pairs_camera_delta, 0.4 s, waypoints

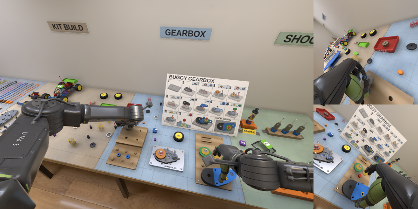R 236 230 514, 0 76 65, 20 -63 75, 84, tips 15 -3 125, 24 96 125, 6 97 125, -10 40 66, -21 39 60. L -163 123 759, -4 73 69, 74 48 -47, 4, tips 18 -33 106, 18 -61 107, 7 -44 64, -10 -42 56, -22 -42 51. Base. Camera 627, 0 -76 -65

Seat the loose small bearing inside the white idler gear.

R: position x=+0 y=+0 z=+0 thumb thumb_x=+0 thumb_y=+0 thumb_z=+0 index index_x=+0 index_y=+0 index_z=+0 middle middle_x=+0 middle_y=+0 middle_z=+0 ring ring_x=+0 ring_y=-1 ring_z=+0 little little_x=+0 little_y=+0 little_z=+0 | L: position x=+0 y=-12 z=-11 grip=-4 thumb thumb_x=+0 thumb_y=-6 thumb_z=-2 index index_x=+1 index_y=+7 index_z=-3 middle middle_x=+0 middle_y=+0 middle_z=+0 ring ring_x=+0 ring_y=+0 ring_z=+0 little little_x=+0 little_y=+0 little_z=+0 | base forward=+0 left=+0 turn_left=+0.0
